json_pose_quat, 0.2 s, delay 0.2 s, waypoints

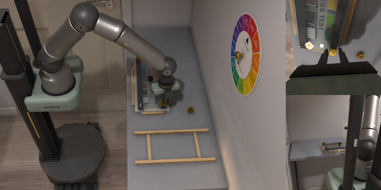R 534 -159 48, 0 0 -100, 96 27 0, 34. Base. Camera 406 -1027 1103, 3 66 -75, 100 -4 0
{"arm": {"position": [0.534, -0.159, 0.048], "rotation": [0.001, 0.603, 0.798, -0.001], "gripper": 0.034}, "base": [0.000, 0.000, 0.000]}

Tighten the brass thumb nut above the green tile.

{"arm": {"rotation": [0.001, 0.255, 0.967, -0.001], "gripper": 0.015}}
